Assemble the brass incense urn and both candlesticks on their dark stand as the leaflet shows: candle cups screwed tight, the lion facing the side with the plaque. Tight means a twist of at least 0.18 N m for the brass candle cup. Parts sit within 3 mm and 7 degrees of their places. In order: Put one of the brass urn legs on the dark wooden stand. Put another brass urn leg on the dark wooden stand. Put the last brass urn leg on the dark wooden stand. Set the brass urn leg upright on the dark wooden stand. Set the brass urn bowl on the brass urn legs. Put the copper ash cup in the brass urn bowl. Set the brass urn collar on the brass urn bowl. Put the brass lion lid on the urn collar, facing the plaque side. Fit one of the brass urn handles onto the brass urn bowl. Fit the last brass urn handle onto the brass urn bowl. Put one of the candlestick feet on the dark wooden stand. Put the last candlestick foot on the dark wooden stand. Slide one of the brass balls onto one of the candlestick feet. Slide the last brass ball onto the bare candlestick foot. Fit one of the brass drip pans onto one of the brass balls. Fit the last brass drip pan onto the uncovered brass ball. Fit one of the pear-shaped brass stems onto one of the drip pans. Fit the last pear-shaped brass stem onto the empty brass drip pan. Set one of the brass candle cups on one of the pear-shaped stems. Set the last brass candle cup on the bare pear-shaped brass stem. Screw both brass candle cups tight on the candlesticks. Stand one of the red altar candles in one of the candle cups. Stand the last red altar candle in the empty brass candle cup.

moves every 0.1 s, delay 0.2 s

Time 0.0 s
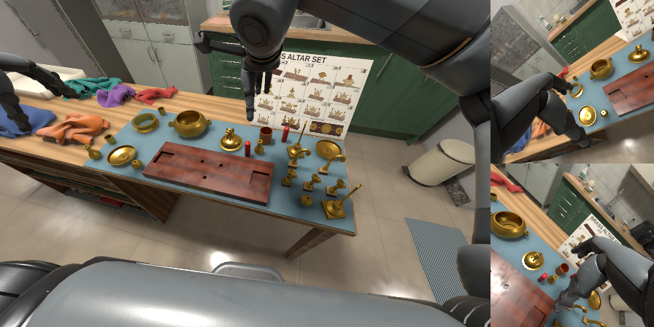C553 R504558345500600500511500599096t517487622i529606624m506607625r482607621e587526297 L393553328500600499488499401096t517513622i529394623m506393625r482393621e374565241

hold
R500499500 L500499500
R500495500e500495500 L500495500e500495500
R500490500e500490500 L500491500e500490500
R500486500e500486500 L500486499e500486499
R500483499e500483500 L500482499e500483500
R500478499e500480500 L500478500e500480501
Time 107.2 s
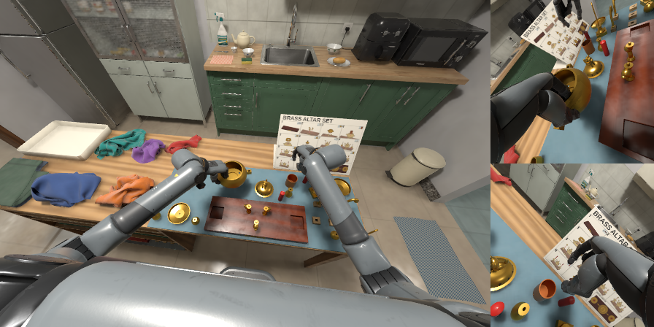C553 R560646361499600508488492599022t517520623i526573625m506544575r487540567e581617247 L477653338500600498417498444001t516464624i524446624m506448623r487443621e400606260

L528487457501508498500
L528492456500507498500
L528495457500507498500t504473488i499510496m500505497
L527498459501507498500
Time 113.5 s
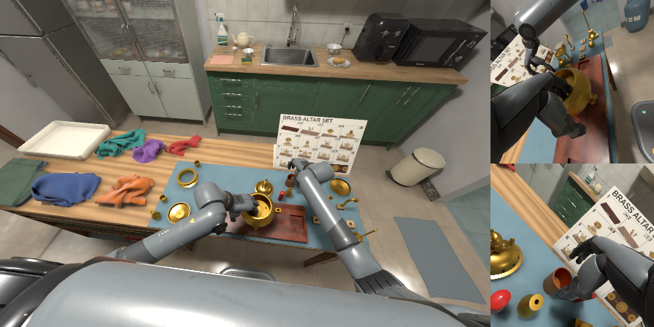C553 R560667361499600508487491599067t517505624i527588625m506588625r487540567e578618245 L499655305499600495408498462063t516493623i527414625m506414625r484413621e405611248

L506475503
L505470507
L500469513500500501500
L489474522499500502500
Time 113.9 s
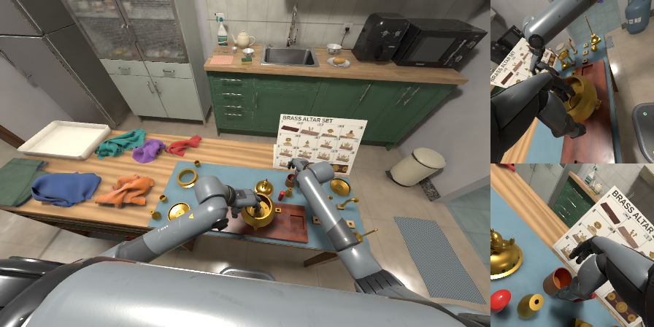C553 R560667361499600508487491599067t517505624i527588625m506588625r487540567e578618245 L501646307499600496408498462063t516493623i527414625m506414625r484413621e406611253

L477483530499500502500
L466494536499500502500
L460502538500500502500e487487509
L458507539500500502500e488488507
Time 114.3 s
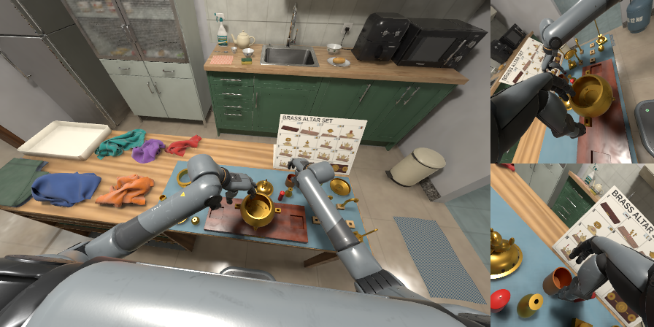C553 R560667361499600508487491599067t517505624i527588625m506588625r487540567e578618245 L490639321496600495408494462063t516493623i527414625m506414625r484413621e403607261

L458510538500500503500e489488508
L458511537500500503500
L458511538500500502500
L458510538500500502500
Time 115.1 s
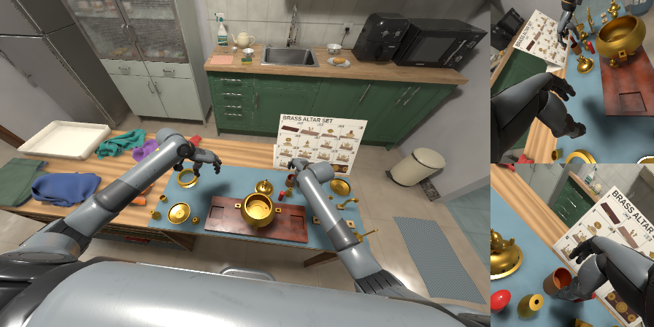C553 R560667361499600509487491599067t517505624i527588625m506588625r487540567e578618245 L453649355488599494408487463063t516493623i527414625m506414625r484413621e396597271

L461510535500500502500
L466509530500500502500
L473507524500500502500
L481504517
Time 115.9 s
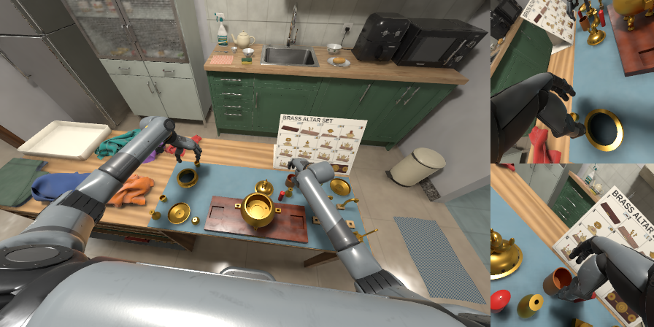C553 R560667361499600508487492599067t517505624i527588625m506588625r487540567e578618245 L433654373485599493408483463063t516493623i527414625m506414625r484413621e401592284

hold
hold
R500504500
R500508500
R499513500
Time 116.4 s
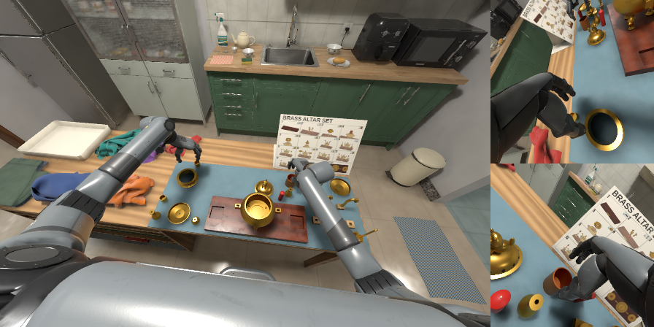C553 R560667361499600509487491599067t517505624i527588625m506588625r487540567e577618245 L433654373485599493409483463063t516493623i527414625m506414625r484413621e401593284

R499516501
R500514500
R500509500i500498500m500497500
R500505500t500502500i500496500m500495500
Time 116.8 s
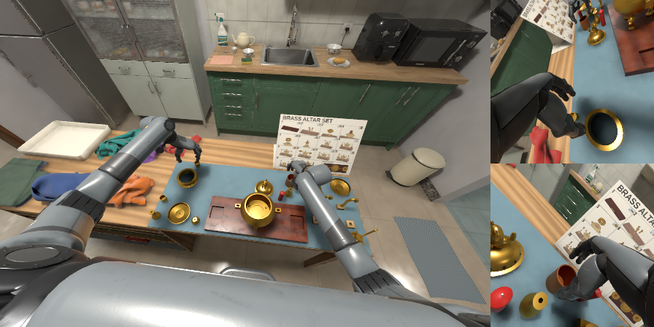C553 R560674362499600508487492599067t517505624i527588625m506588625r487540567e576619246 L433654373485599493409483463063t516493623i527414625m506414625r484413621e401593284

R500502500501501500500m500495500
Ri500496500m500495500
R500499499500500499500t500502500i500496500m500495500
Ri500496500m500495500
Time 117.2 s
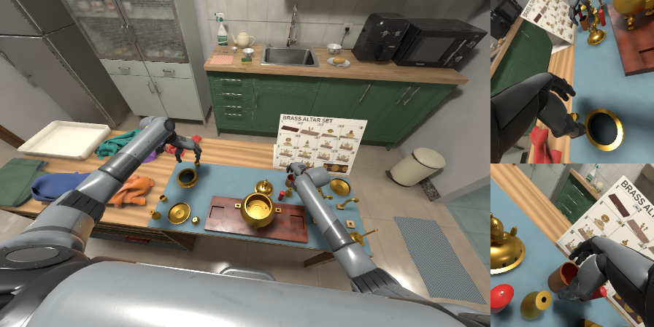C553 R560675362499600509488491599061t517506624i527585625m506583625r487540567e575619246 L433654373485599493409483463063t516493623i527414625m506414625r484413621e401593284

R500500500t500502500i500495500m500495500
Rt500503500i500495500m500495500 L500500500
Ri500495500m500495500
Rt500503500i499495500m500495500
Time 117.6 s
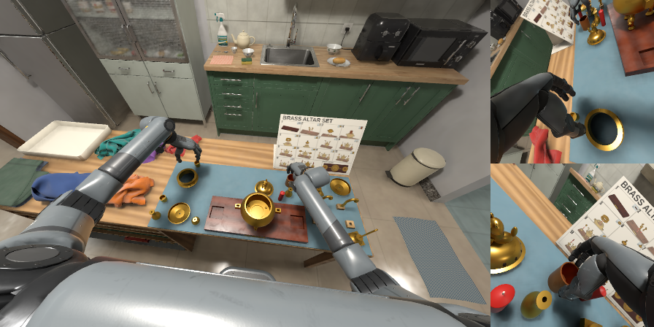C553 R560675362500600509488491599052t517509624i526579625m506576625r487540567e575619246 L433654373485599493409483463063t516493623i527414625m506414625r484413621e401593284

Rt500503500i499494500m500499500
R500498500t500498500i499494500
R500495500t500502499i500499499m500498499
R500490500t500507499i500498499m500496499r500500498
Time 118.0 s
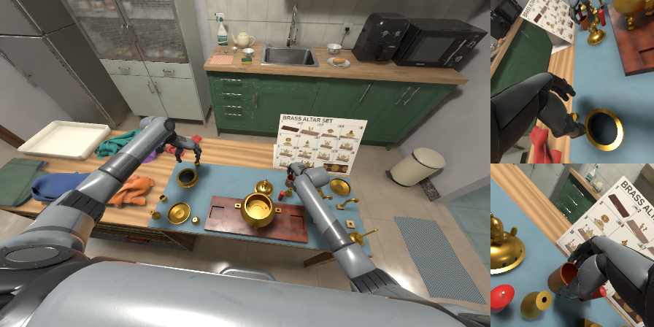C553 R560675362500600509488491599048t517510624i526574625m506574625r487540567e575619246 L433654373485599493409483463063t516493623i527414625m506414625r484413621e401593284

R500487499t501513499i500497499m500495499r500500497
R500488499i500495499m500495499
R500491500t501509499i499493499m500494499r500500497
R500495500t500507499i499493499m500494499r500500497
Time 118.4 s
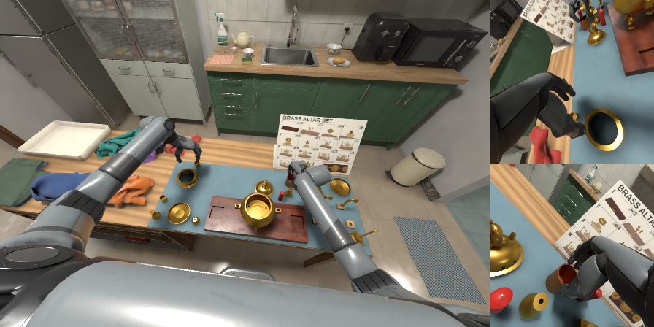C553 R560670362500600509488491599035t517519623i526570624m506569624r487540564e576619245 L433654373485599493409483463063t516493623i527414625m506414625r484413621e401593284

Rt499501501i500501501m500500501r500500503
Rt499502501i500499501m500498501
Rt499502501i500499501m500498501
Rt500505500i500496500m500496500
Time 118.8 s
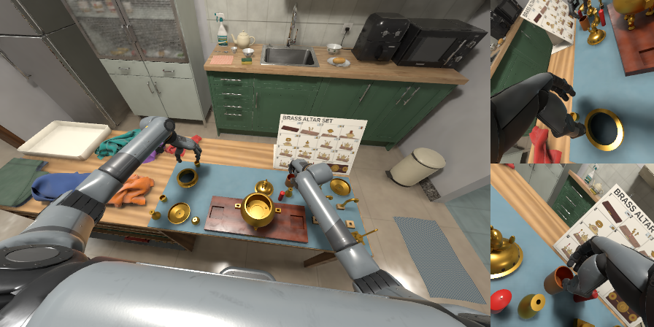C553 R560669361500600509488491599027t517523623i525567624m506566624r487540565e577619245 L433654373485599493409483463063t516493623i527414625m506414625r484413621e401593284

Rt500505500i500496500m500496500
Rt500505500i500496500m500496500
Rt500504500i500496500m500496500
Rt500504500i500496500m500496500
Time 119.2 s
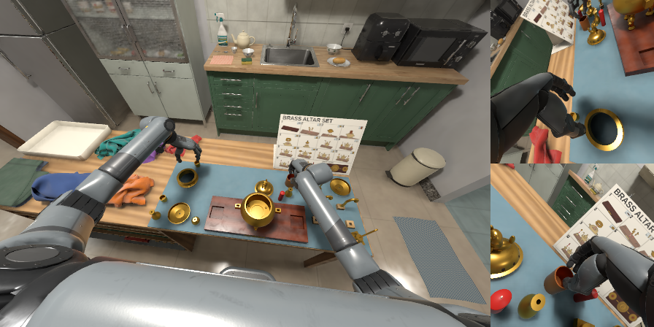C553 R560669361500600509488491599017t517528624i525563624m506561624r487540567e577619245 L433654373485599493409483463063t516493623i527414625m506414625r484413621e401593284

Rt500505500i500496500m500496500
Rt500495500i501508500m500509500
Rt500488500i501514500m500516500
Rt500483500i501515500m500519500
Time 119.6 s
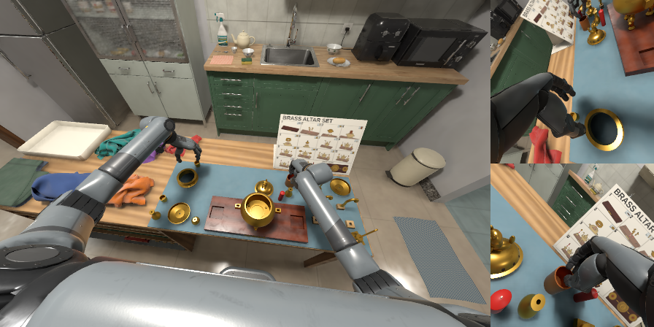C553 R560669361500600509488491599008t517533624i524558625m506557624r487540567e577619245 L433654373485599493409483463063t516493623i527414625m506414625r484413621e401593284

Rt500482500i502518500m500518500
Rt500483500i502517500m500517500
Ri501513500
hold
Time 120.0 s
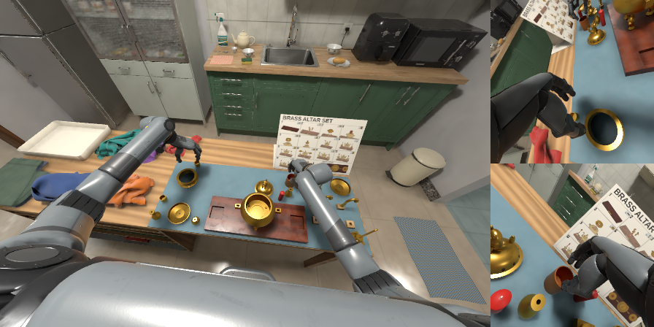C553 R560669361500600509488491599054t517511624i527582625m506583624r487540567e577619245 L433654373485599493409483463063t516493623i527414625m506414625r484413621e401593284

hold
R500499500
R500496500
R500492500
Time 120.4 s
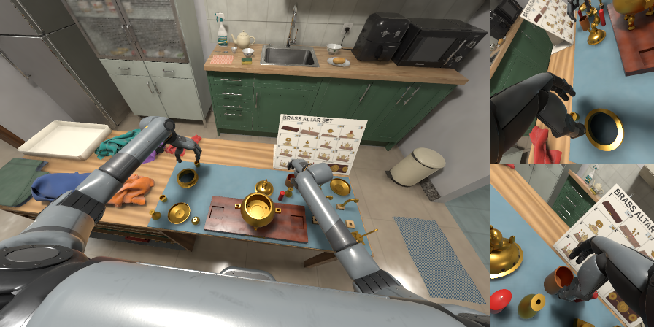C553 R560669361500600509488491599067t517505624i527588625m506588624r487540567e577619245 L433654373485599493409483463063t516493623i527414625m506414625r484413621e401593284

R500489500
R501489499
R501491500
R500494500
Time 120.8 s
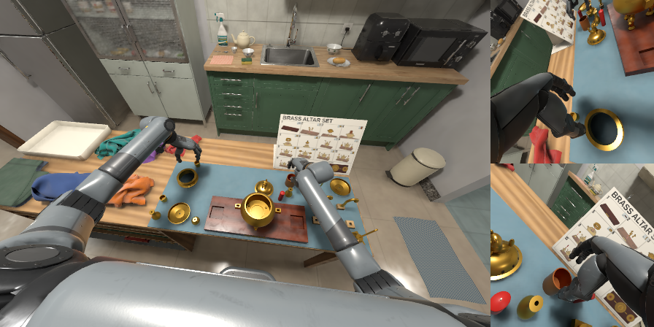C553 R560665361500600509488491599067t517505624i527588625m506588624r487540567e577619245 L433654373485599493409483463063t516493623i527414625m506414625r484413621e401593284

hold
hold
hold
R500498500
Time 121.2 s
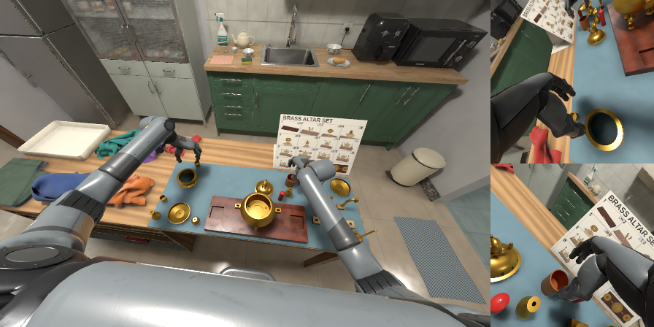C553 R560663361500600509488491599067t517505624i527588625m506588624r487540567e578618245 L433654373485599493409483463063t516493623i527414625m506414625r484413621e401593284

hold
R500502501
R499507501
R499508501
R500508500499500501500
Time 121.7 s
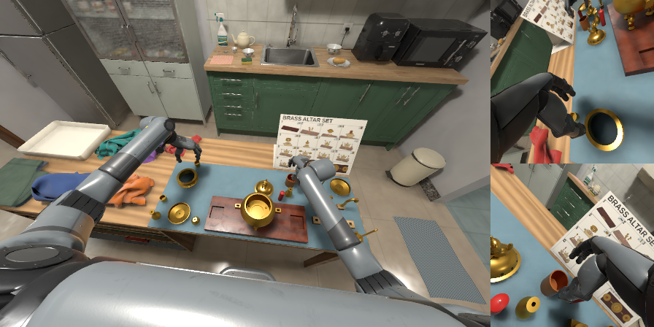C553 R560664362500600509488491599067t517505624i527588625m506588624r487540567e577618245 L433654373485599493409483463063t516493623i527414625m506414625r484413621e401593284

R500505500
hold
hold
R500503499
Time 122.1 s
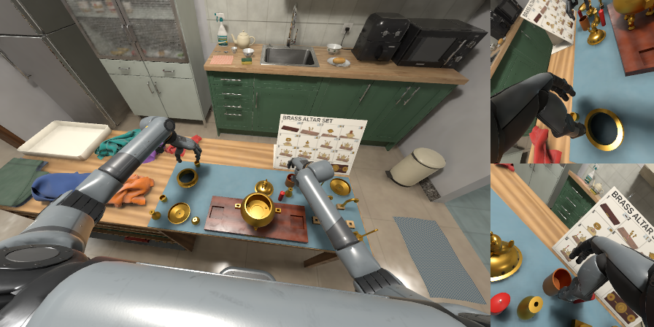C553 R560666362499600508488492599067t517505624i527588625m506588624r487540567e577618246 L433654373485599493409483463063t516493623i527414625m506414625r484413621e401593284

R500506499
R500511499
R499514500501499500500
R499515500
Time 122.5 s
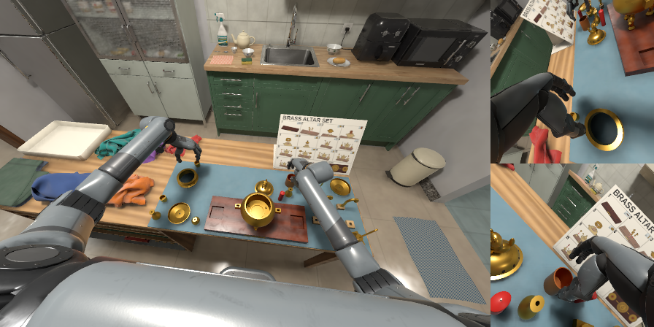C553 R560670362499600508487492599067t517505624i527588625m506588624r487540567e577619246 L433654373485599493409483463063t516493623i527414625m506414625r484413621e401593284

R500514499500500500500
R500511499
R500507500t500503500i500497500m500497500
Rt500505500i500495500m500495500
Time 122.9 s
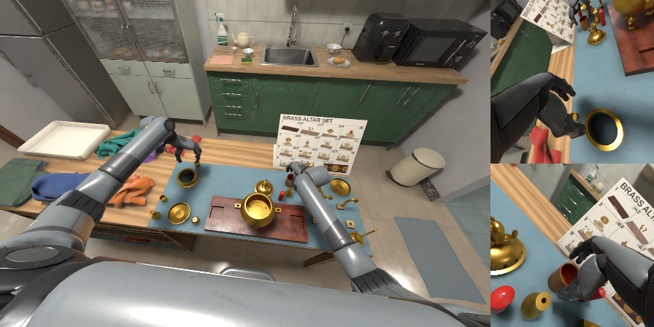C553 R559675362499600508487492599067t517505624i527588625m506588624r487540567e576619246 L433654373485599493409483463063t516493623i527414625m506414625r484413621e401593284

Ri500495500m500495500
Rt500504500i500495500m500495500
Rt500504500i500495500m500495500
Rt500504500i500495500m500495500
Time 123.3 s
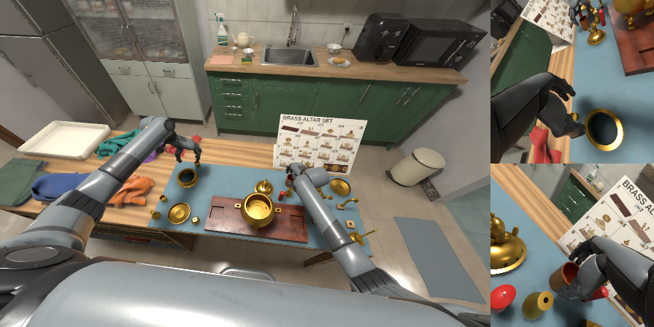C553 R559676362499600509487491599055t517510624i527582625m506582624r487540567e575619246 L433654373485599493409483463063t516493623i527414625m506414625r484413621e401593284

Rt500499500i500495500m500495500
Ri500495500m500495500
Ri500495500m500495500
Ri500495500m500501500
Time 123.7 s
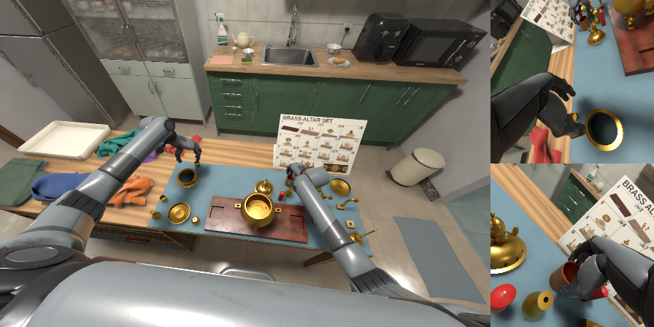C553 R559676362499600509487491599050t517511624i526577625m506577624r487540567e575619246 L433654373485599493409483463063t516493623i527414625m506414625r484413621e401593284

Rt500502500i500499500m500500501
R500498500t500507500i500499500m500498500r500500499
R500496500t501511499i500497499m500495499r500500497
R500491500t501512499i500495499m500495498
R500487500t501510499r500500497
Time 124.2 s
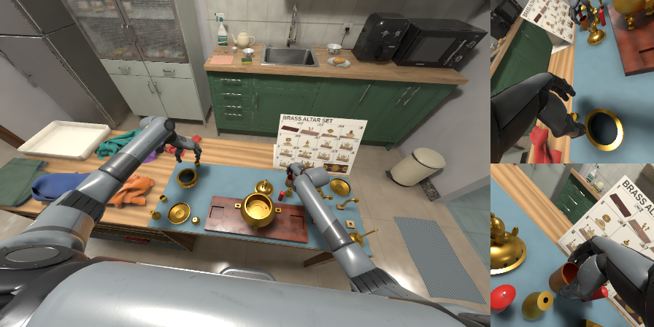C553 R559675362499600508487492599047t517512624i526575625m506575625r487540565e575619246 L433654373485599493409483463063t516493623i527414625m506414625r484413621e401593284

R500486500t500511499i499493499m500493498r500500497
R500488500r500500497
Rm500494499r500500497
hold
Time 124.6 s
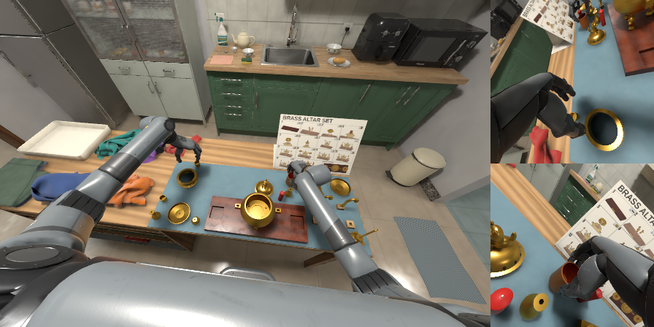C553 R560670362499600509487491599046t516512624i526574625m506575624r487540561e577619246 L433654373485599493409483463063t516493623i527414625m506414625r484413621e401593284

Rt501512499r500501497
hold
hold
R499490499r500501499
